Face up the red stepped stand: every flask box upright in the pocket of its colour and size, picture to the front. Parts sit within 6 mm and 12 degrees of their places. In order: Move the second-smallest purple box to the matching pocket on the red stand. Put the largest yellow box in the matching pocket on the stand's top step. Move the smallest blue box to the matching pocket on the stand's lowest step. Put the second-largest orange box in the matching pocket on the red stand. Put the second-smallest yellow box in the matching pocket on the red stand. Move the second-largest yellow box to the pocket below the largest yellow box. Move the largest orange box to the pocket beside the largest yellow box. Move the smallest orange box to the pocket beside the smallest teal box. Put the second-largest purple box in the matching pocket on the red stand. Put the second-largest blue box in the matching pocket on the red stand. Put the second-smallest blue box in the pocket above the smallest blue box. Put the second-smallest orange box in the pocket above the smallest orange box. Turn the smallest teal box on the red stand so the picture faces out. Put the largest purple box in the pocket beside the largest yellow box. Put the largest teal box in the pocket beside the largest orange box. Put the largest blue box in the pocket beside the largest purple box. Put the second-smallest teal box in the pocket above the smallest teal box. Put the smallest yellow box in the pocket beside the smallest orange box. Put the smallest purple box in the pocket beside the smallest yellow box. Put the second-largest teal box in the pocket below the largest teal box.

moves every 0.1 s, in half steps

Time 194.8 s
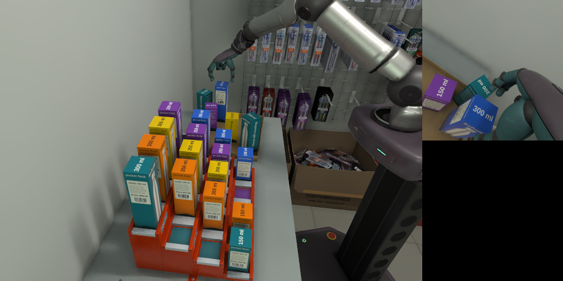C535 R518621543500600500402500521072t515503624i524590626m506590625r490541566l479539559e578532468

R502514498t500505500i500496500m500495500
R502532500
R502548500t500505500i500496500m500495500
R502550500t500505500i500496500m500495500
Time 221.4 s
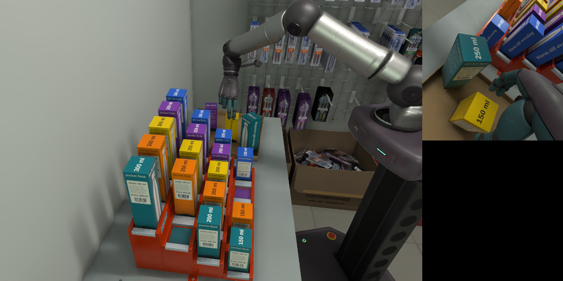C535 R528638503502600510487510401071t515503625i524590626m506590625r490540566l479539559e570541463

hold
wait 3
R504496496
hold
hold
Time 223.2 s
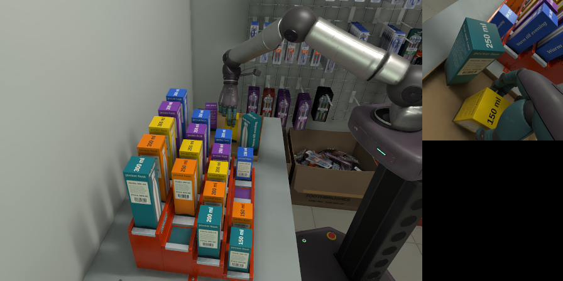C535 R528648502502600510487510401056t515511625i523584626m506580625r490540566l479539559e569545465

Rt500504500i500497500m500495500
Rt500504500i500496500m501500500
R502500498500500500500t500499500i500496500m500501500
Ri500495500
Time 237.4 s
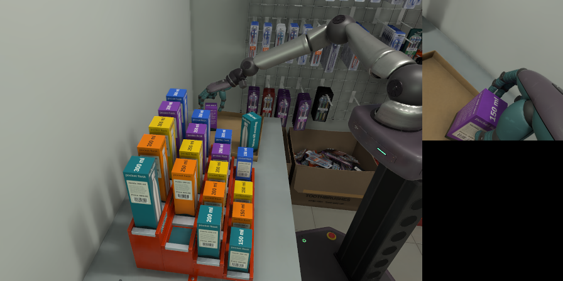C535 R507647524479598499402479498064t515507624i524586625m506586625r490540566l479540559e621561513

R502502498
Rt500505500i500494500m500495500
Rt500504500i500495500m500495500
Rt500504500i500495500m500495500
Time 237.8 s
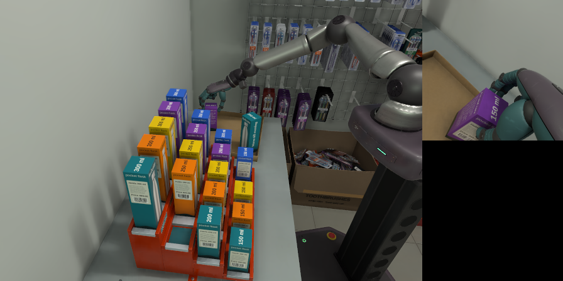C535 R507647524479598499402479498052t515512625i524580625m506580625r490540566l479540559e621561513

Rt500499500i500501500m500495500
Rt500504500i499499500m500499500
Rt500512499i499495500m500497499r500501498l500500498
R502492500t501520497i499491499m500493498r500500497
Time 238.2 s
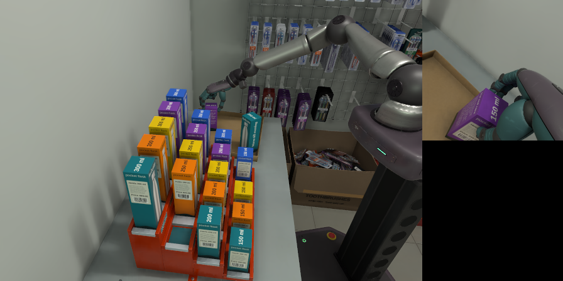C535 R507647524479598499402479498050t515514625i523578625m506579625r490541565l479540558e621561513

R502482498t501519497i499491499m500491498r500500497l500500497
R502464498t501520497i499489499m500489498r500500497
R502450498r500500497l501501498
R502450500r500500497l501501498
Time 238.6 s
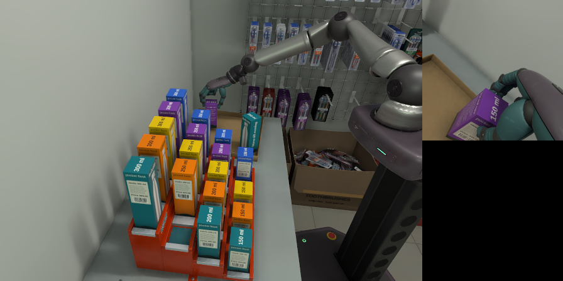C535 R507642524479598500402479498048t515514625i523577626m507577625r490540561l479540555e622558512

R502462498r500500497l500501498
R502478498
Rm499491498r500501497l500500498
hold
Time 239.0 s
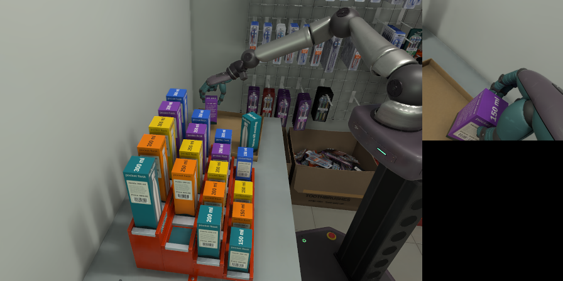C535 R507638524479598499402479498048t515514625i523577626m506577625r490541558l479541553e622555512

Rl500501498
Rr499501499
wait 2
R506476486500506500500r500502499
R510454472500512500500
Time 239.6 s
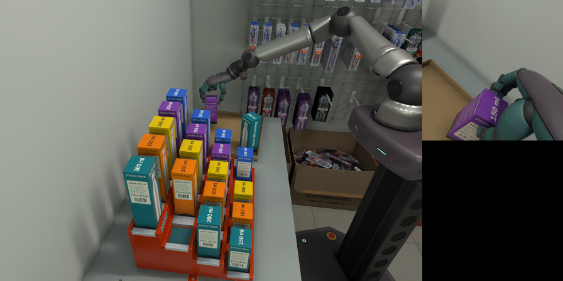C535 R507637523479598500402479500048t515514625i523577626m506577625r490543556l478542551e622554512

R514428452500518500500
R519416438498524500500
R521408426498528498500
R527406420498532498500
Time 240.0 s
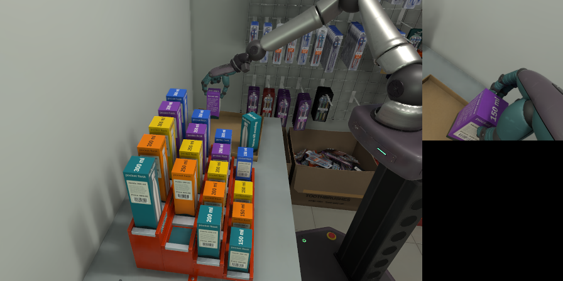C535 R510623513480598502403480513048t515514625i523577626m506577625r490543556l478542551e620532501

R529404412498534500500
R533406410498536500500
R535410410498536500500
R537416414498536500500
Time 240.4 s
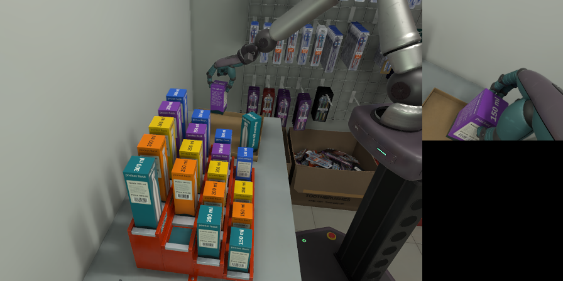C535 R515609498480598504408480533048t515514625i523577626m506577625r490543556l478542551e614507474

R535426424498532502500
R531438436498528502500
R526450448498522500500
R524458454498520500500
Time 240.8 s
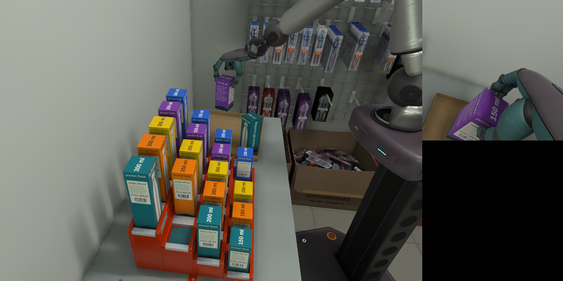C535 R520599488480598506414480547048t515514625i523577626m506577625r490543556l478542551e614496447

R524462456500518500500
R524466456500518500500
R524470458500516500500
R524470460500516500500
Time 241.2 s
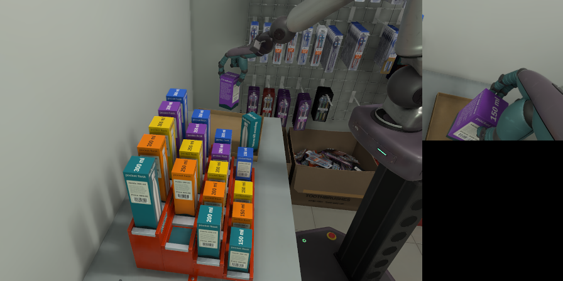C535 R523594480481598508420480556048t515514625i523577626m506577625r490543556l478542551e615493430

R524472460498516500500
R526472458498518500500
R528474454500518500500e525508410
R528474452500520500500e531510410
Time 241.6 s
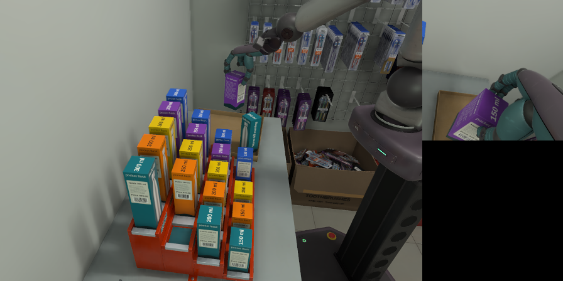C535 R528589473482598509426480564048t515514625i523577626m506577625r490543556l478542551e619493415

R530474450500520502500e535512414
R533474442500524502500e541516408
R537474428500528502500e547526392
R541476412498534502500
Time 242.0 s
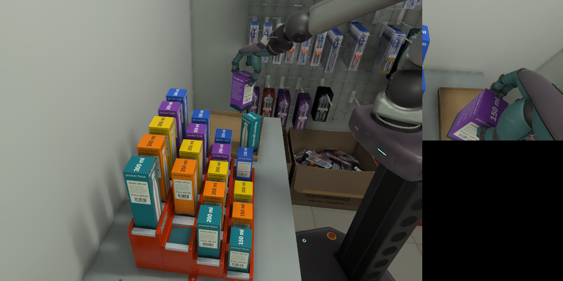C535 R533586463482598511436480574048t515514625i523577626m506577625r490543556l478542551e625496400

R541484398498538502500
R537496390498540502500
R531516384498540502500
R523536384498540502500
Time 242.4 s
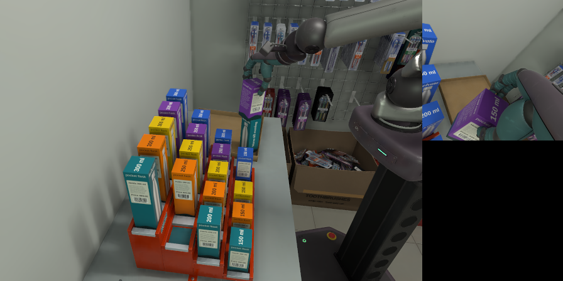C535 R539585445483598514455480587048t515514625i523577626m506577625r490543556l478542551e634506378

R513560386498540502500
R505578394498540502500
R499598406498542502500
R495612420498542502500
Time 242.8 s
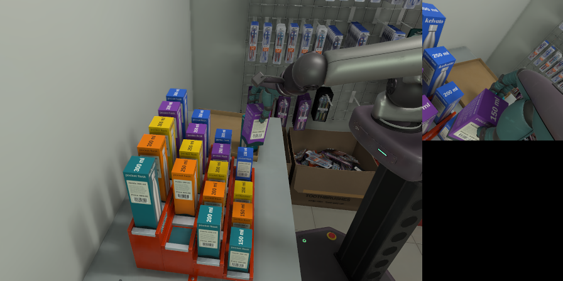C535 R540599427485597517477479595048t515514625i523577626m506577625r490543556l478542551e634523360

R491622436498540502500
R488626450498536502500
R486624466498534502500
R484620478498532502500
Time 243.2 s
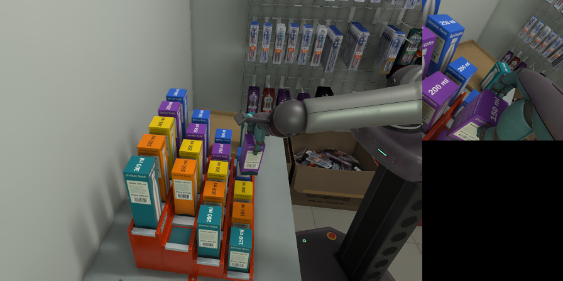C535 R538620419488597520498480598048t515514625i523577626m506577625r490543556l478542551e625541351

R484610490498528502500
R486598500498524500500
R490580508498518500500
R492560512498514500500
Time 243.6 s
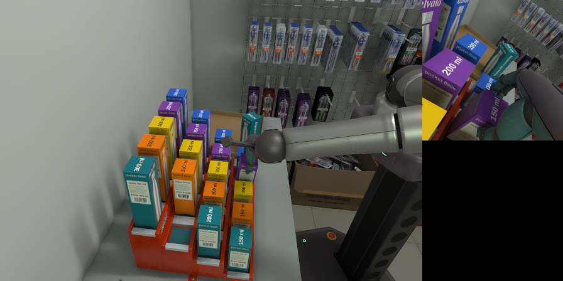C535 R535636418490597521512480597048t515514625i523577626m506577625r490543556l478542551e615554349

R496534508
R498514504
hold
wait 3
R502498504
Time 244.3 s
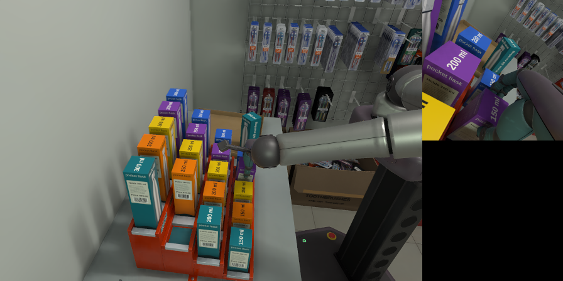C535 R534639418491597521514481597048t515514625i523577626m506577625r490543556l478542551e612557350

R500498508
hold
hold
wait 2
R502502502
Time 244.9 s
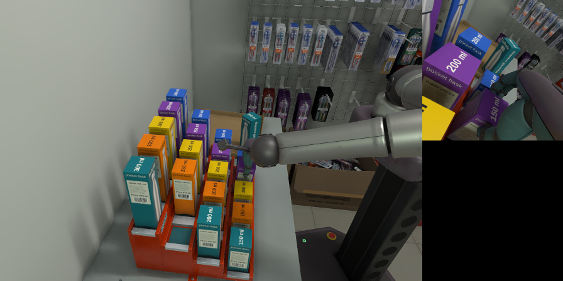C535 R534639419491597521514481597048t515514625i523577626m506577625r490543556l478542551e612557350

R502506502502502500500
R502510502
R502512502
R508510502
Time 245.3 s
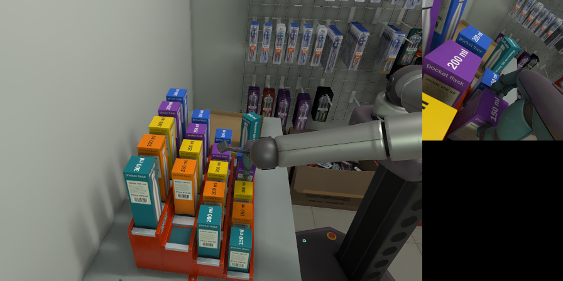C535 R534641419491597522515480597048t515514625i523577626m506577625r490543556l478542551e611558350

R512508500
R510506500498500496500
R500508502498500492500
R490512506498500488500
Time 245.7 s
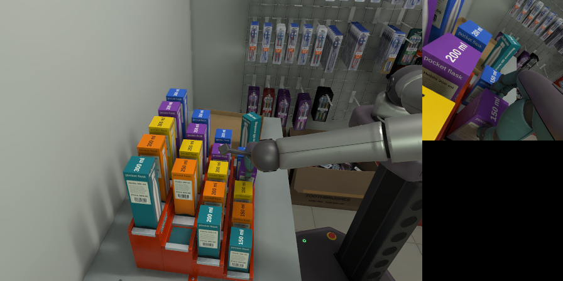C535 R536642419493597521514480597048t515514625i523577626m506577625r490543556l478542551e611558350

R484514506498500486500
R484512506498500486500
R486510504498500488500
hold
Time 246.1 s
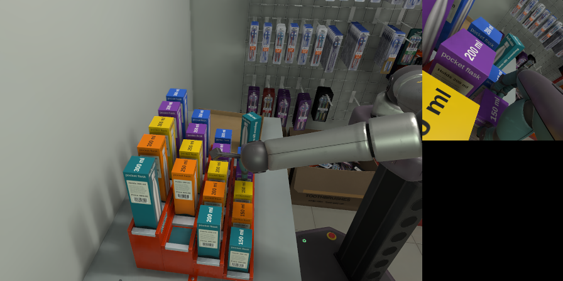C535 R533645420501598521513480597048t515514625i523577626m506577625r490543556l478542551e605560352

hold
hold
hold
Rt500510499i500495499m500495499
Rt499500500i500499500m500499500
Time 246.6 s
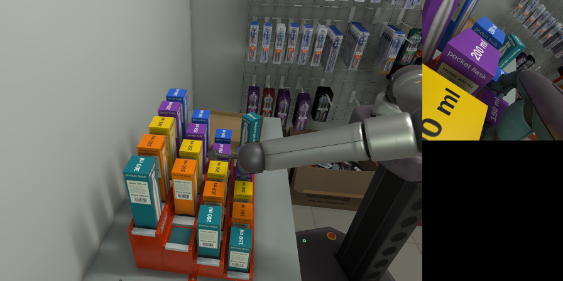C535 R533645420502598520512480597049t515513625i523578625m506577625r490543556l478542551e604560352

R500496500t500498500i500502500m500502500
R502492500t500497500i500505500m500504500
R502476500498496500500t501496500i500507500m500507500r500499502l500499501
R504458504496492498500i500505500r500496504l500500503
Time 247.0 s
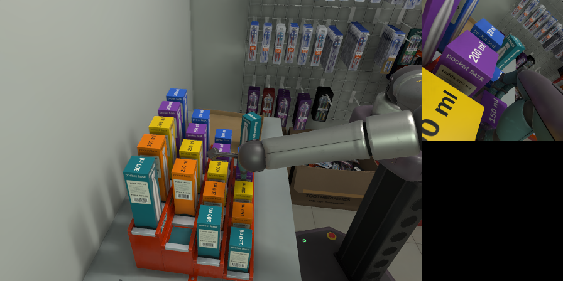C535 R533643419502598520511480597059t515509625i523584626m506583626r490542557l478541552e605559352

R506444518496486496500t500499500i500502500m500503500r500499505l500499504
R508438536494484492500r500499503l501497504
R511440558494478490500r500501504l501498505
R515444578492474488500r500500504
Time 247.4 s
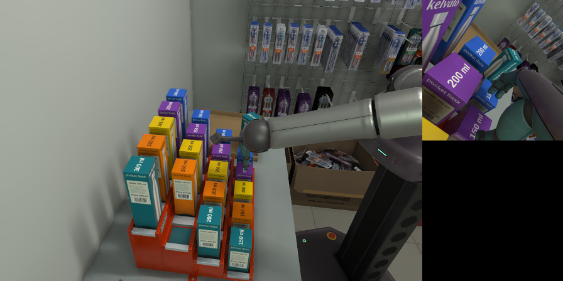C535 R534633425504598517500483599061t515509625i523584626m506585626r490541562l479539558e606549354

R519454596492470488500
R521460610492468486500r500500502l500500501
R523468620492466486500
R525474626492464484500r500499501
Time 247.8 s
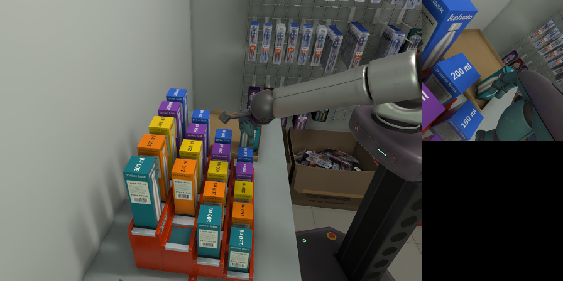C535 R537627443510599513481489597061t515509625i523584626m506585626r490541565l478539559e603536362

R527480630492464484500r500499501
R527484630494464484500
R527490626496466484500
R525494620498466484500
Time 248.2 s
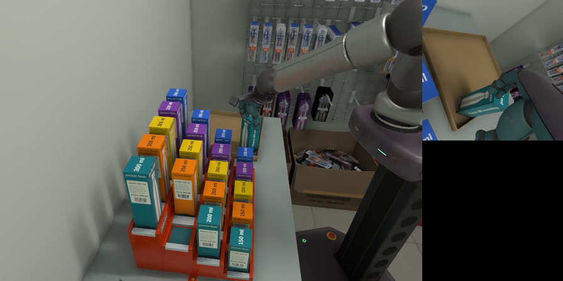C535 R541624464517598512460495592061t515509625i523584626m506585626r490540566l478539559e595524378

R521502608498470486500
R519506598498472488500
R515510578498478490500
R513512560500482492500
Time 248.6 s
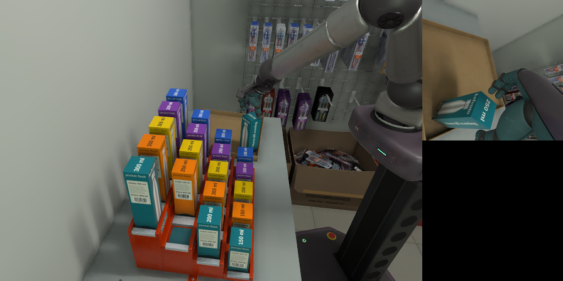C535 R544626480522596514446500584061t515509625i523584626m506585626r490540566l478539559e588517394

R510510536
hold
hold
hold
hold
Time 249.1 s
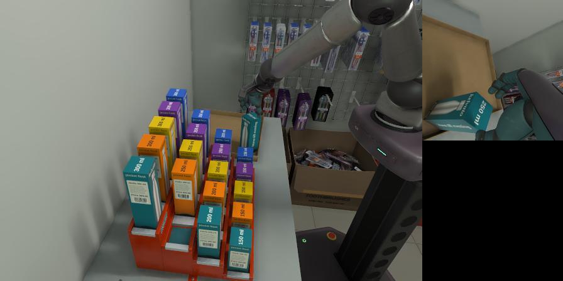C535 R545627483523596516444500583061t515509625i523584626m506585626r490540566l478539559e586517399

hold
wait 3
R502512500
R502526500
R502542500
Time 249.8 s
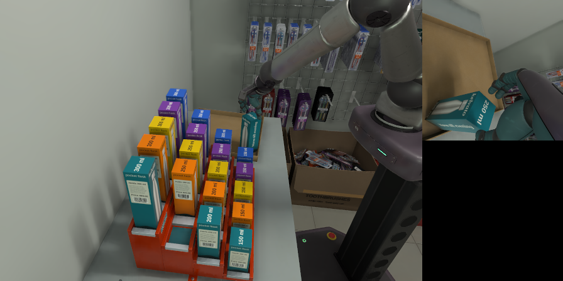C535 R545629483523596516444500583061t515509625i523584626m506585626r490540566l478539559e585518399

R502550500
R502546500
R502538502
R502522502
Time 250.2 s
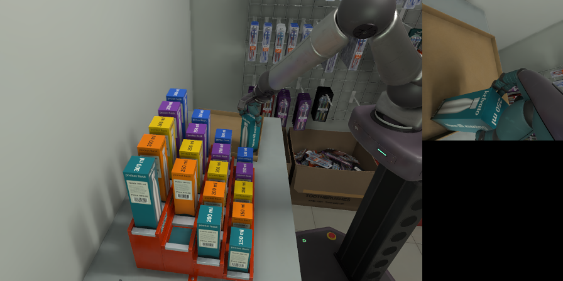C535 R545637483523596516444500583061t515509625i523584626m506585626r490540566l478539559e580523399

R502510502
hold
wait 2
R502502500t500504500i500496500m500495500
hold
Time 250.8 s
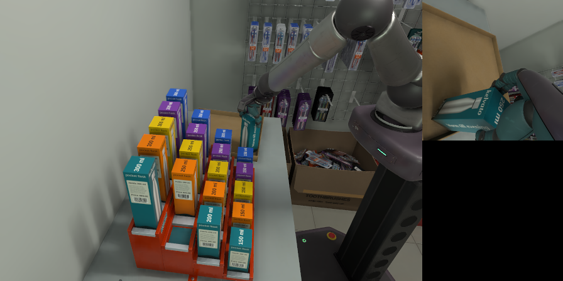C535 R545637483523596516444500583059t515510625i523583626m506584626r490540566l478539559e579524399

Rt500504500i500495500m500495500
Rt500504500i500495500m500495500
R502500502t500504500i500495500m500494500
Rt500499500i500499500m500499500
Rt500507499i500498499m500497499r500500499
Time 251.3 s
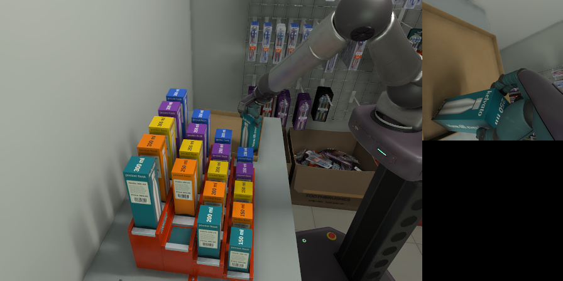C535 R545638483523596516444500583050t515513625i523578625m506578626r490540566l478539559e579524399

Rt501515498i500494499m500494498r500500497l501501498
R502494500t501520497i499491499m500491498
R502484500m500491498r500500497l501501497
R502466502t501520497i499489499m500489498r500500497
R502452502m500489497r500500497l500500498
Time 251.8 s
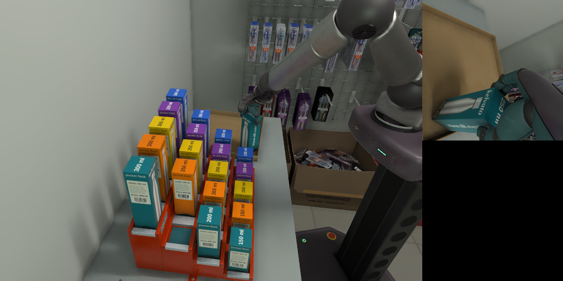C535 R545636483523596516444500583047t515515624i523577626m506577626r490540562l479540556e580523399

R502450502r500500497l500500498
R502462500
Ri499491498r500501497l500501498
R502490500
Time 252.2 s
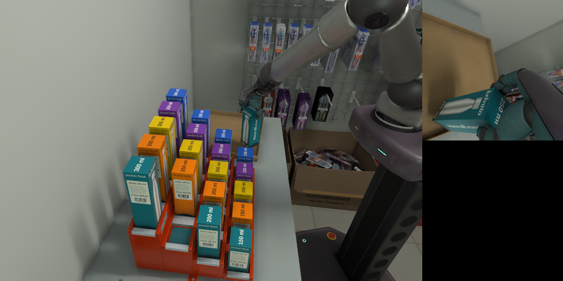C535 R545629483523596516444500583047t515514624i524576626m507576625r490540559l479541554e585518399

hold
Rm499491498r499501499l500501498
R502498502
hold
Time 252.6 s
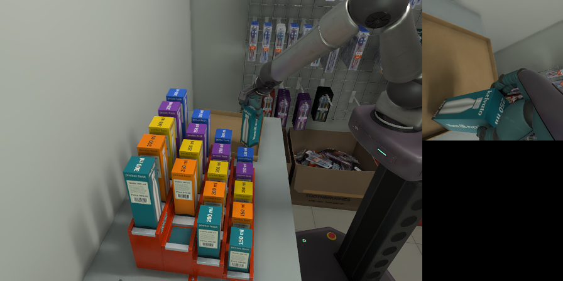C535 R545629483523596516444500583047t515514624i523577625m506577625r490542557l478542551e585518399

R498486494500496500500r500501499
R494460478500488500500
R490430458500476500500
R489404438500466498500
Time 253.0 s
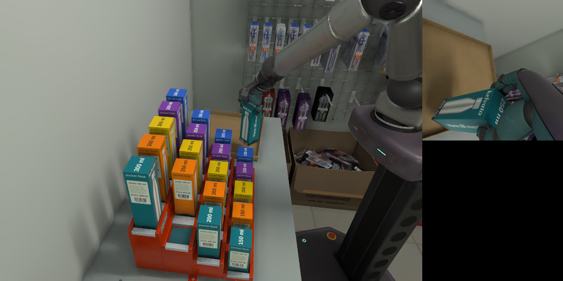C535 R543622479522596518437500578047t515514624i523577625m506577625r490542556l478542551e590514398

R485392422500456498500
R481390412502448498500
R479394404502440498500
R477398400502436498500
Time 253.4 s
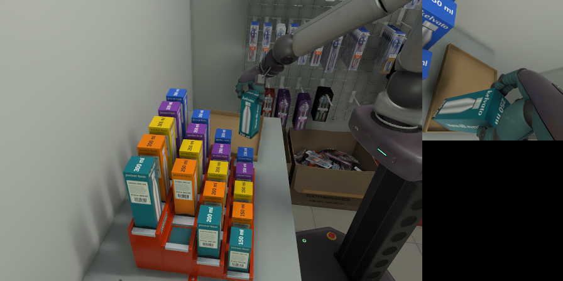C535 R540604464516596525417500555047t515514624i523577625m506577625r490542556l478542551e611501397

R477402396502432498500
R475406392502430498500
R473412388502428498500
R469418384502428498500
